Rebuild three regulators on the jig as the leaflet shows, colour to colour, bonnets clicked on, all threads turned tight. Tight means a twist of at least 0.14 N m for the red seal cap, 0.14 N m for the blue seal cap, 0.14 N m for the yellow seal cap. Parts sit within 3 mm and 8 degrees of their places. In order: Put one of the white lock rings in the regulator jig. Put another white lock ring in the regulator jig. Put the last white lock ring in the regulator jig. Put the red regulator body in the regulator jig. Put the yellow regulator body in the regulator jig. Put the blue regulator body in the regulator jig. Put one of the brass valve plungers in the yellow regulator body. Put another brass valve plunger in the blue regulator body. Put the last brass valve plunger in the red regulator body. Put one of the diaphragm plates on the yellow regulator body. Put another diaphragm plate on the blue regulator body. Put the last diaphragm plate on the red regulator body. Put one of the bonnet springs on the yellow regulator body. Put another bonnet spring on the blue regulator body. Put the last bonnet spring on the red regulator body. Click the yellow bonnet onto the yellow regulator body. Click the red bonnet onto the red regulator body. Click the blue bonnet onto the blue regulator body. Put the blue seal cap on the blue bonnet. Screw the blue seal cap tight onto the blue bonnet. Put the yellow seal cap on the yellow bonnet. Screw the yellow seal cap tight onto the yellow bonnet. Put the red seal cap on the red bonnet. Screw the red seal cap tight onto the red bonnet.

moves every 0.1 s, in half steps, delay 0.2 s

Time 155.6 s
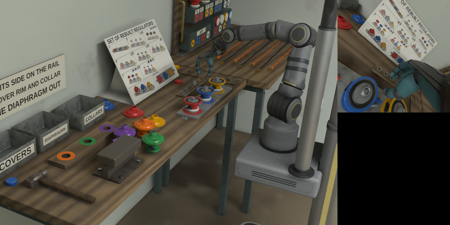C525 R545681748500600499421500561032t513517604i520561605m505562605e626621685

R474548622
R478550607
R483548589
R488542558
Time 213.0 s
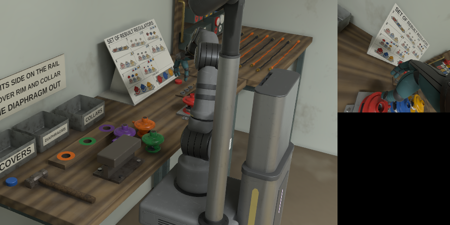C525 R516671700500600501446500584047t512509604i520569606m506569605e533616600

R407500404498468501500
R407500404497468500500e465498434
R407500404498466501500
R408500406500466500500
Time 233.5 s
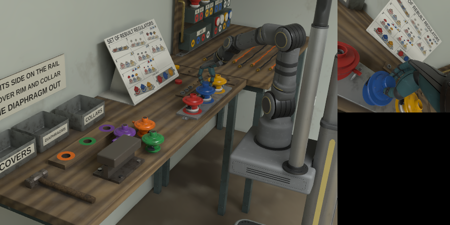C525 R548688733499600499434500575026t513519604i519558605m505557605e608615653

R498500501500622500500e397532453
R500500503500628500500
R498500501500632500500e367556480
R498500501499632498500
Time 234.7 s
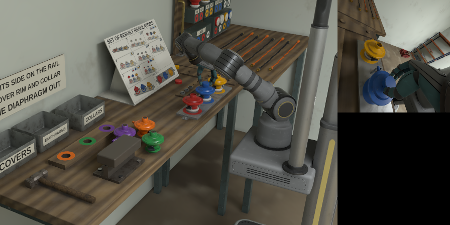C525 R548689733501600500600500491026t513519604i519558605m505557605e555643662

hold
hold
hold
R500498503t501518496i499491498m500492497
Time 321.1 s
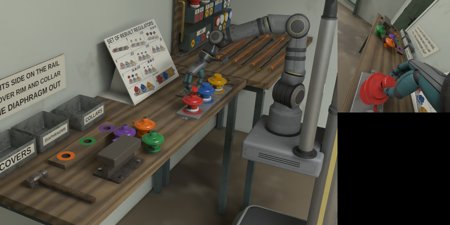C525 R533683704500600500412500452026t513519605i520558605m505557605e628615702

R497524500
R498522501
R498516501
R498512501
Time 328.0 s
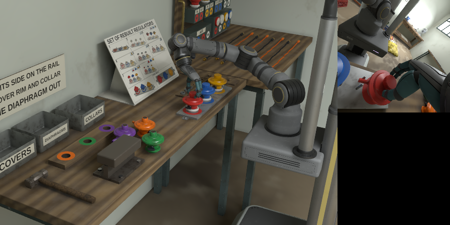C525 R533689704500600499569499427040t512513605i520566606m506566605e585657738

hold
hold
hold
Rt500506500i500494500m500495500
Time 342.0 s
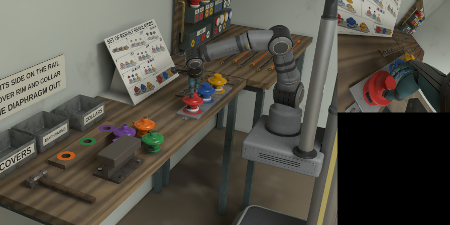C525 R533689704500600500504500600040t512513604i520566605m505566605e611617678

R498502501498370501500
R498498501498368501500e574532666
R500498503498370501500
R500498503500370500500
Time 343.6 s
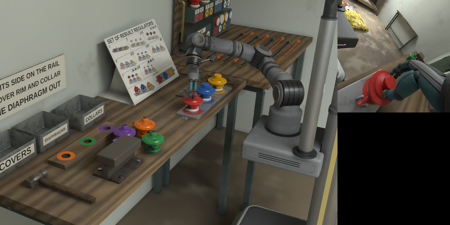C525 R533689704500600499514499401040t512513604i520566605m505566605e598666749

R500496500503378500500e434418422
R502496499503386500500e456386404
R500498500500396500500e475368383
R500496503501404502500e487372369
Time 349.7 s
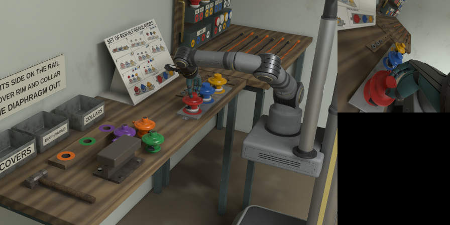C525 R533690705500600501566499575025t507520604i520557605m506558605e588642652

Rt512522493m498488496
hold
R500500500t509515497i499493499m499492498
R500498500t502503500i500498500m501498500
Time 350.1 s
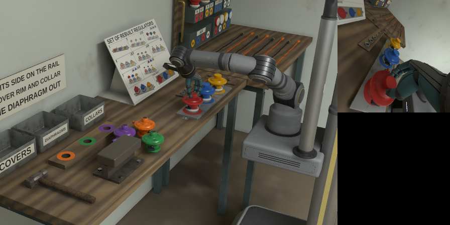C525 R533690705500600501571499571025t507520604i521557605m506558605e588642652

Rt499499500i500501500m501501500
Rt499499500m501501500
R497498500498494501500t500498500i499502500m500502500
R498496501498474501500t501498500i500502500m500502500
R500496500500450500500t502493500i500507500m500507500
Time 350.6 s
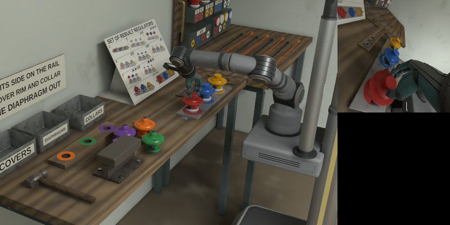C525 R533690704500600501571499571029t506518604i521559605m507560605e588642652

R500498500500426500500t504490500i499512499m499512499
R500498500500412500500t504492501i499509500m499509500
R501498502500404500500t504495501m499504500e591444504
R501498502500404500500
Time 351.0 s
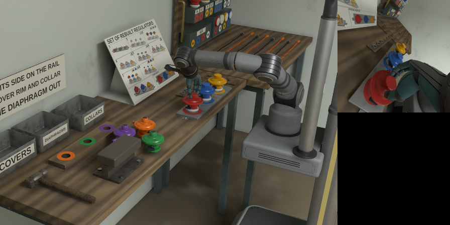C525 R532690704500600501545499589045t509511604i520568605m506569605e597637650

R501500502500416500500
R500496503500434500500
R500480503500460500500
R500458503500480500500
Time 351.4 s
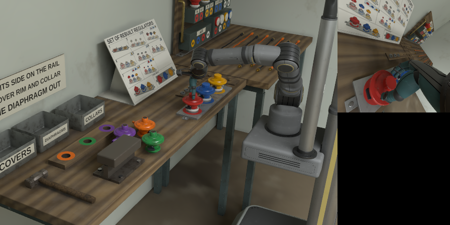C525 R533690704500600500491500600051t512507605i520571605m505571605e612628653

R498428501500486500500
R498402501500482500500
R500382503500472500500
R501372502500466500500
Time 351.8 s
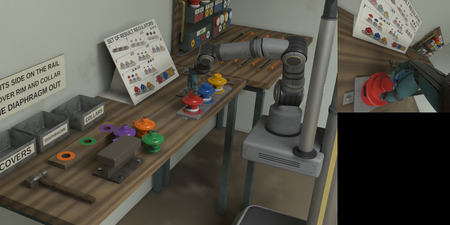C525 R532679704500600500474500596051t512507605i520571605m505571605e617624657

R501368502500462500500
R501388502500462500500
R501452504500464500500
R500518503499470498500
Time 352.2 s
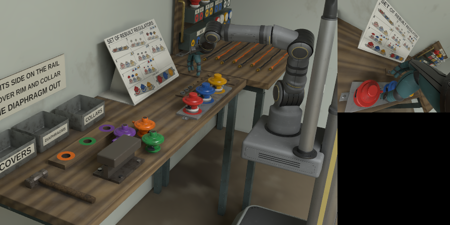C525 R533659704500600500456499590051t512507605i520571605m505571605e623620664

R500556503499480498500
R498554501500488500500
R500534503
hold
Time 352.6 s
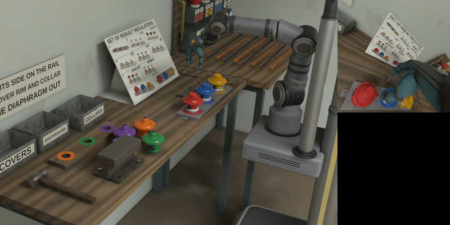C525 R533660704500600500441500581051t512507605i520571605m505571605e626619666

hold
hold
hold
hold
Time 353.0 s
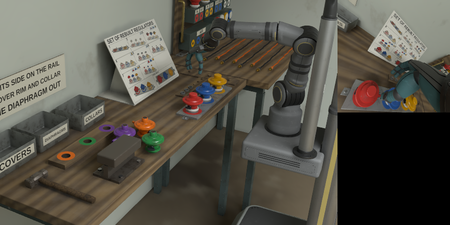C525 R533663704500600501440499580051t512507605i520571605m505571605e627619665

hold
hold
hold
hold
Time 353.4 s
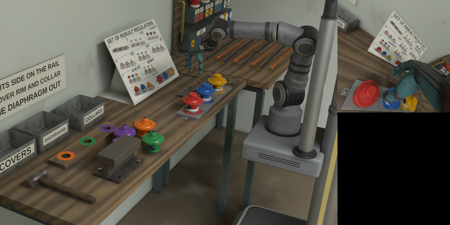C525 R533663704500600500440499580051t512507605i520571605m505571605e627619665

hold
hold
hold
hold
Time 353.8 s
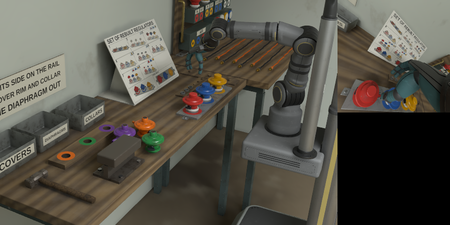C525 R533663704500600500440499580051t512507605i520571605m505571605e627619665

done
